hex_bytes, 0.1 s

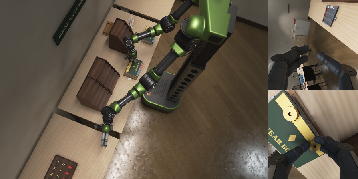R 99 1638 891, 0 100 -1, -64 0 77, 13, tips 0 -15 144, 12 10 144, -12 20 146. L -98 1424 127, -12 37 -92, -1 93 38, 18, tips 0 18 146, 12 -17 147, -12 -17 147. Base. Camera 1723, 7 94 35, 100 -7 0

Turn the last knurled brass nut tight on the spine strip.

8288017F48028036EAFFF800800800800800800800800800800800800800800800DC3800800800800800800800800800800800800
